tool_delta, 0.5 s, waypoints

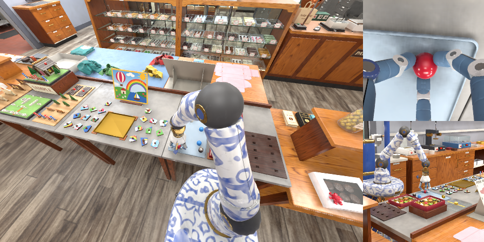R -17 701 337, 0 100 0, -79 0 62, 26, tips 0 -19 146, 19 11 146, -18 11 146. Base. Camera 714, 0 80 61, 100 0 0

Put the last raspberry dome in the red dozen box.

R482464456500500499485t500505498i494497497m506497497 B500500500
